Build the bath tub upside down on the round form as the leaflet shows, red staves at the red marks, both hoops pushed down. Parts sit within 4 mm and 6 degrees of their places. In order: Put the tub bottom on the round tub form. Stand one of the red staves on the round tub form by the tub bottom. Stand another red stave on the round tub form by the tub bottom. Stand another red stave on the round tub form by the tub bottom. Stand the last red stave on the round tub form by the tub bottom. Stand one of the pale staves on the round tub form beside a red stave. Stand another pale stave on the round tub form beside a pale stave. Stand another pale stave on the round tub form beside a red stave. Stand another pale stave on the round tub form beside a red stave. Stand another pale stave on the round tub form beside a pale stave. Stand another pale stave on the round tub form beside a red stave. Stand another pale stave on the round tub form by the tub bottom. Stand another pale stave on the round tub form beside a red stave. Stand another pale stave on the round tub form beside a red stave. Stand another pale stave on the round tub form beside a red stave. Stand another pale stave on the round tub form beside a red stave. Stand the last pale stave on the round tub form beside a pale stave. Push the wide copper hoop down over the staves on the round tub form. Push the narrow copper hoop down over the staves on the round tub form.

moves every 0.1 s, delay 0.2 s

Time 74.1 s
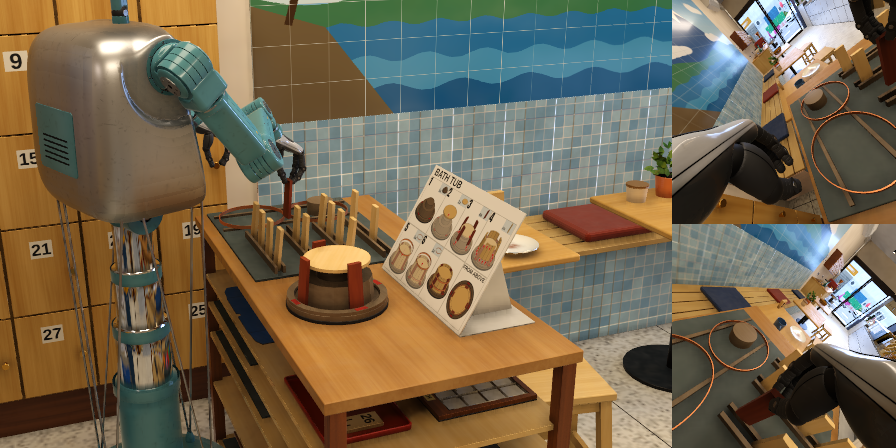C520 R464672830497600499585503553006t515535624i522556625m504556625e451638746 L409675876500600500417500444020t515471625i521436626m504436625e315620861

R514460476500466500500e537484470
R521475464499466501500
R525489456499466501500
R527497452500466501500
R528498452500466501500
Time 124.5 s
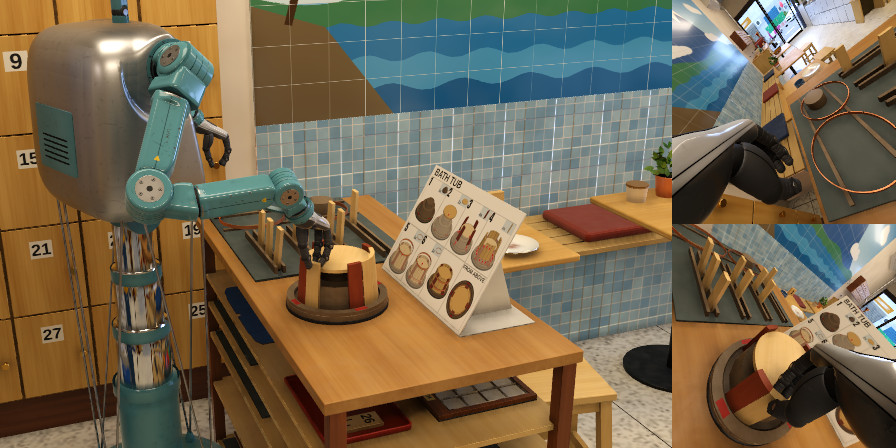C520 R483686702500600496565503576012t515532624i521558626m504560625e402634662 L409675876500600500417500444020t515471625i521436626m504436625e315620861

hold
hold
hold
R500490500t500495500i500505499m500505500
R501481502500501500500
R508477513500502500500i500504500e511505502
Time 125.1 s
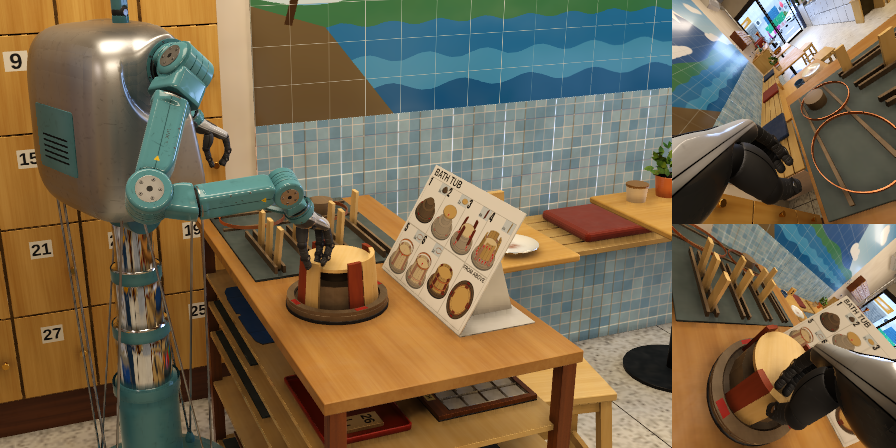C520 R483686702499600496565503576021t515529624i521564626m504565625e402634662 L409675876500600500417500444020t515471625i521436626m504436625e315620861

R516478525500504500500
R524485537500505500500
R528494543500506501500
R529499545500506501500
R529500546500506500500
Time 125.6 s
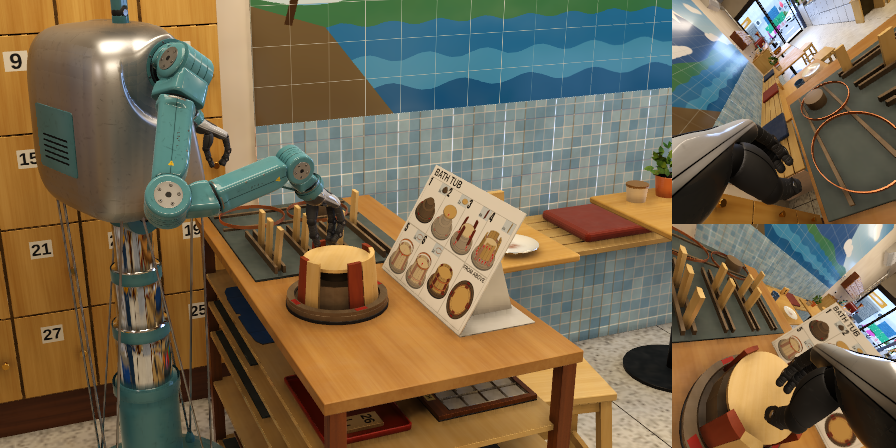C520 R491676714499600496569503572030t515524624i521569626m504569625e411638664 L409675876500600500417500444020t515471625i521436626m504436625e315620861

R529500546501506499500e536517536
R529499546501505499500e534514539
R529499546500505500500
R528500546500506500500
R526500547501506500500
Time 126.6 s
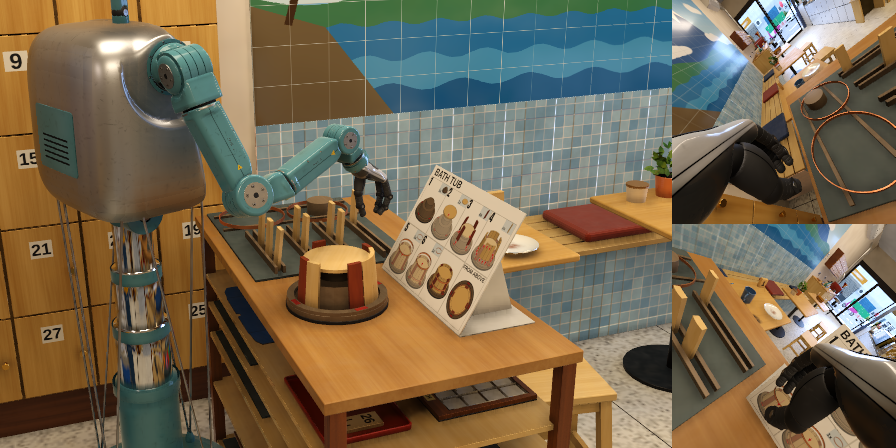C520 R518676761497600497582504557030t515524624i521569626m504569625e447648704 L409675876500600500417500444020t515471625i521436626m504436625e315620861

R491500553501505500500e507494534
R485500552501505500500e511491523
R479500549500506499500e512490518
R474500546500506500500e510490519
R469501544501505500500e508490519
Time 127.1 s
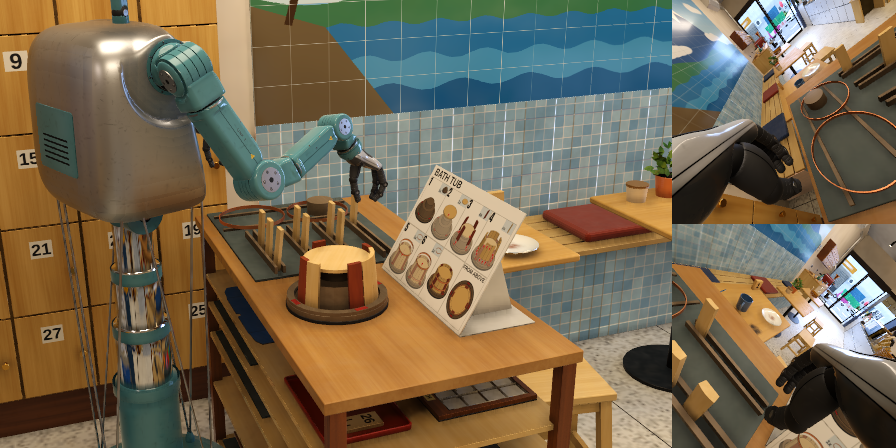C520 R515676792497600498588504547030t515524624i521569626m504569625e453645724 L409675876500600500417500444020t515471625i521436626m504436625e315620861

R467501543501505500500e507489521
R466503541501506500500e505488524
R469507537501506501500e496492527
R478514526501504501500e490497522
R488519514500502500500
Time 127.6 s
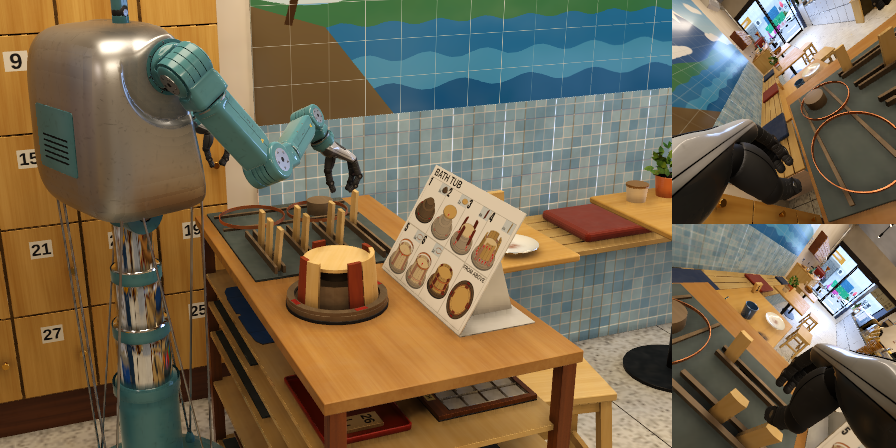C520 R499677815497600499593503537030t515524624i521569626m504569625e457639735 L409675876500600500417500444020t515471625i521436626m504436625e315620861

R495514505
R499507501
hold
hold
hold
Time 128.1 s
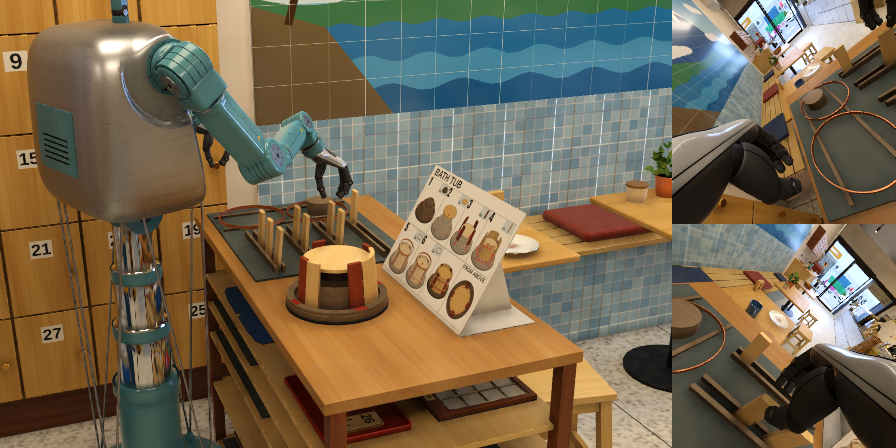C520 R494683821497600499594503534030t515524624i521569626m504569625e453639742 L409675876500600500417500444020t515471625i521436626m504436625e315620861

R500505500501500501500t500505500i500494500m500495500
R500511500
R499514500t500505500i500494500m500495500
R499513500500499500500t500504500i500494500m500495500
R500508500t500504500i500494500m500495500
Rt500504500i500493500m500495500
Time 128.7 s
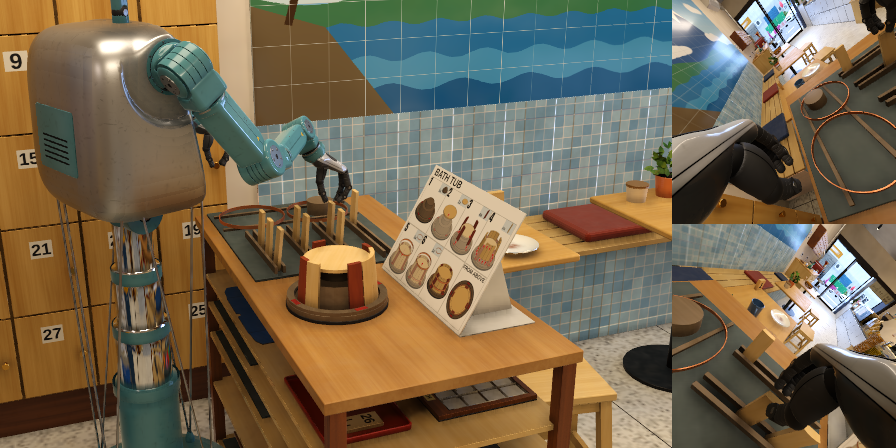C520 R494686821496600499594504534021t515528624i521564626m504565625e452639742 L409675876500600500417500444020t515471625i521436626m504436625e315620861

Rt500504500i500493500m500494500
R500500500t500504500i500493500m500494500
Rt500499500i500498499m500494500
Rt500504499i499495498m500499499
R500499499t501511497i499492497m500499498
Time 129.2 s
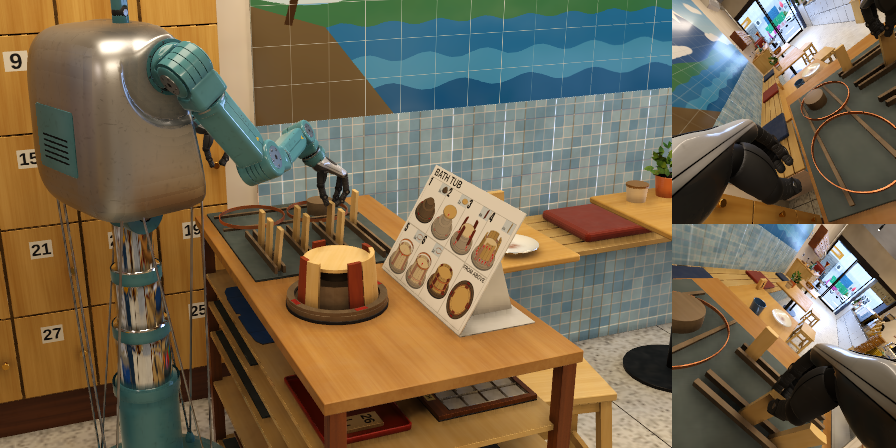C520 R494689821496600499594504535009t515533625i521556627m504557626e452639742 L409675876500600500417500444020t515471625i521436626m504436625e315620861

R500491499t502518494i499492496m500498498
R500479500t502519494i500493497m500497498
R500463501500497500500i500493496
R500451500500494500500t503517495e515492498
R501445499500492500500m500496498e525485497
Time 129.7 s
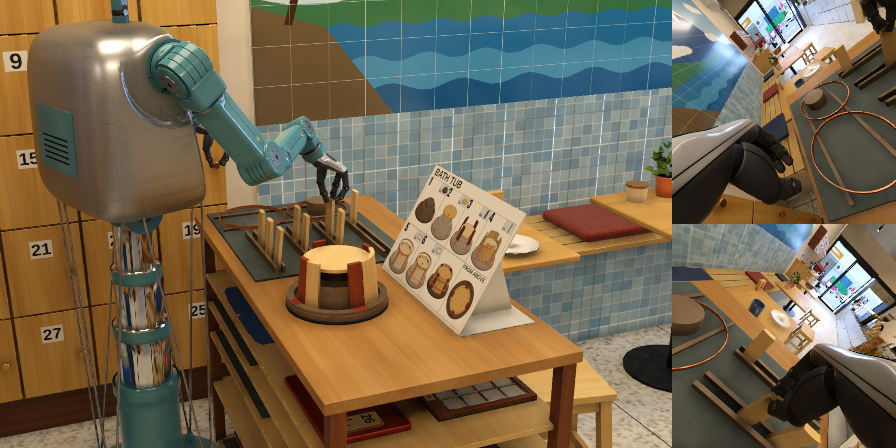C520 R494685821496600500594504535006t514532625i521551626m504555625e453639741 L409675876500600500417500444020t515471625i521436626m504436625e315620861

R501445496500492500500e530480495
R504452484500491500500e527484486
R506462469499491501500e522492474
R508478456499491501500
R510491448500491500500i498489496m500495498
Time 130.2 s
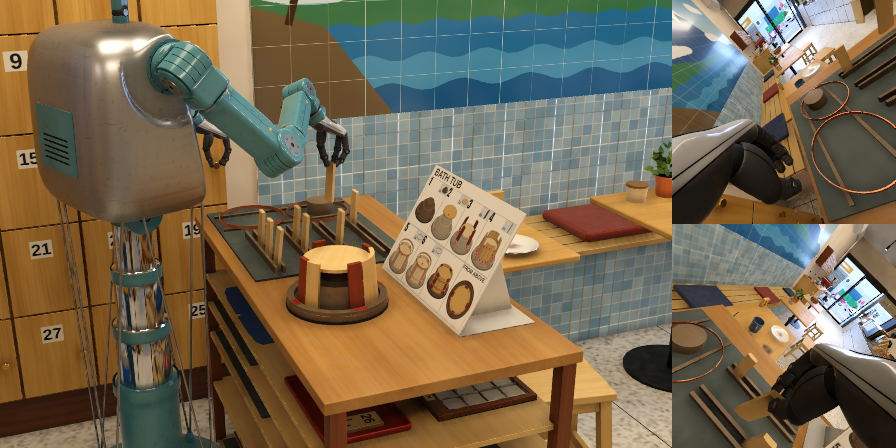C520 R494658818497600500588503547006t515534624i522554626m504556625e464632737 L409675877500600500417500444020t515471625i521436626m504436625e315620861

R511497444500491500500
R510499443499491501500
R509499443499491501500
R507499443500491500500
R505499443500491500500
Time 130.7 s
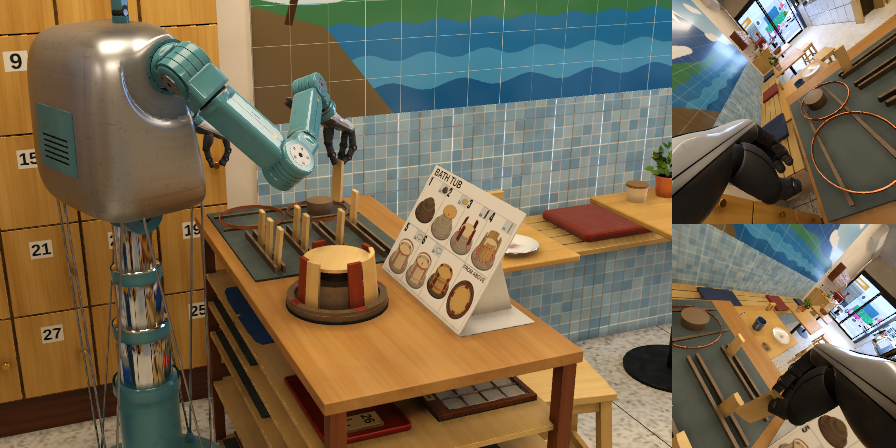C520 R499652792497600499579503561006t515534624i521554626m504556625e470633711 L409675876500600500417500444020t515471625i521436626m504436625e315620861

R502499443499491501500
R500499443499492501500
R499500444500492500500
R496499445500491500500e473478446
R494499445499491500500e462493459
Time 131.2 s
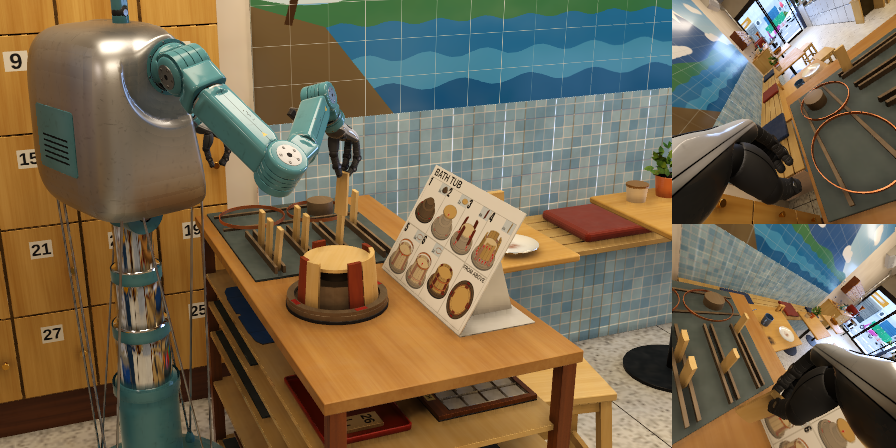C520 R501651764497600498569503572006t515534624i521554626m504556625e467624677 L409675876500600500417500444020t515471625i521436626m504436625e315620861

R492500444499491500500e455502467
R491501443499491501500
R489502443499492501500
R488501444499492500500
R487502444499492500500
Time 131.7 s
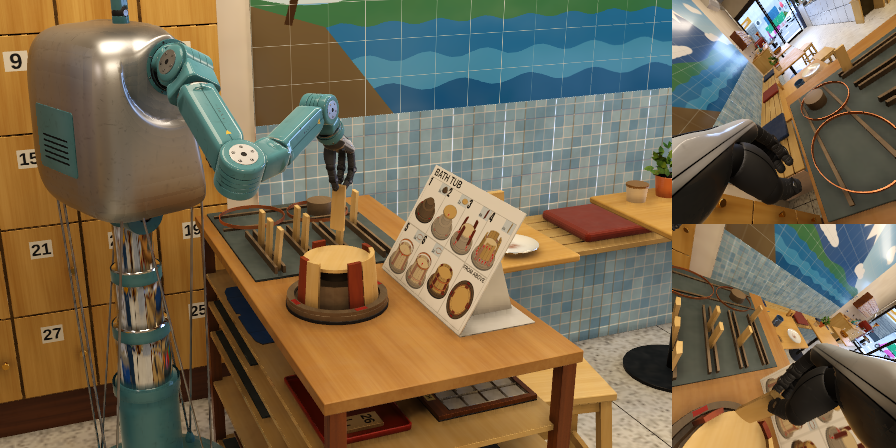C520 R498651735498600498556502583006t515534624i521554626m504556625e447620655 L409675876500600500417500444020t515471625i521436626m504436625e315620861

R487502444499491501500
R487504444499491501500
R487508447499491501500
R490526464499492501500
R495545483499492501500
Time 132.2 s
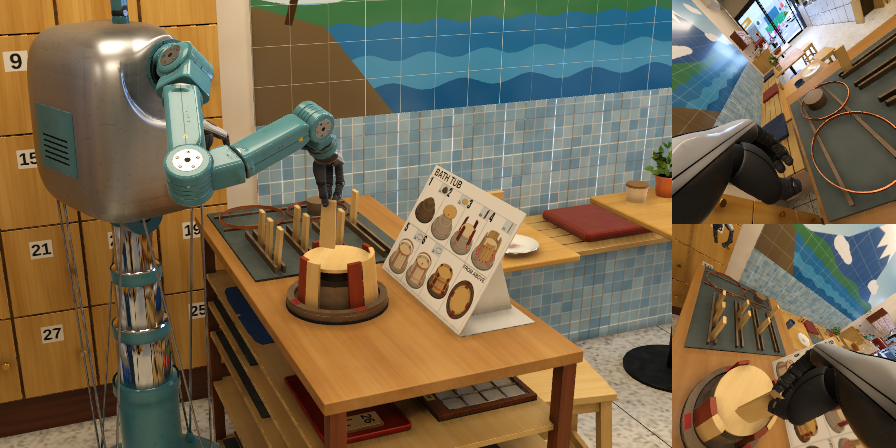C520 R491651703499600498540502592006t515534624i521554626m504556625e424619648 L409675876500600500417500444020t515471625i521436626m504436625e315620861

R499555496500493501500
R501554503500495501500
R500544504499497500500
R500531503
R499517502
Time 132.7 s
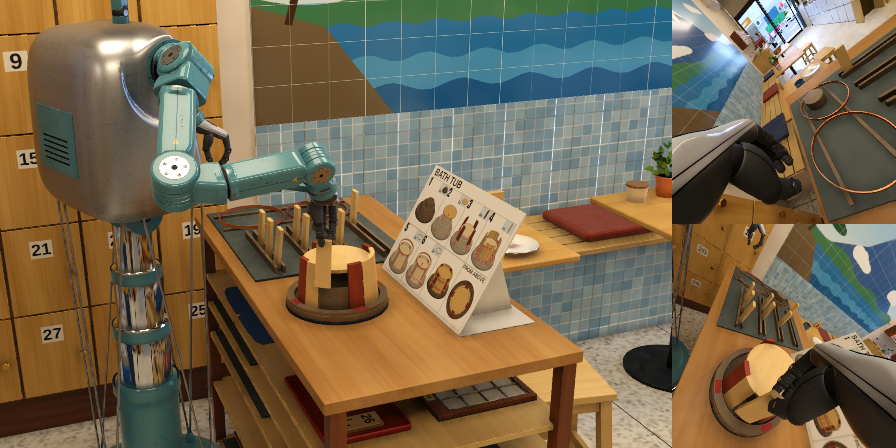C520 R489672693498600498527503596006t515534624i521554626m504556625e419624651 L409675876500600500417500444020t515471625i521436626m504436625e315620861

R500507501
hold
hold
hold
R500501503498501499500
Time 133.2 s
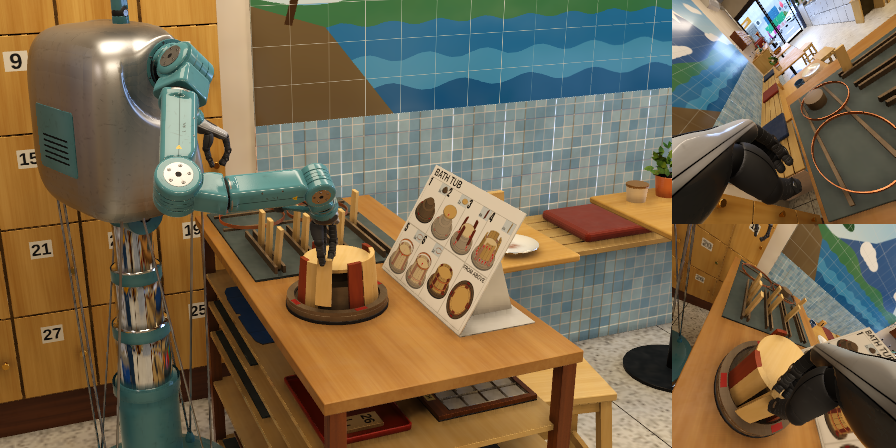C520 R489681694499600497526503596006t515534624i521554626m504556625e419627653 L409675876500600500417500444020t515471625i521436626m504436625e315620861

R500503506497501498500
R500504508497501498500
R501504508498500498500
R502505507t501515495m501496499
R502506506
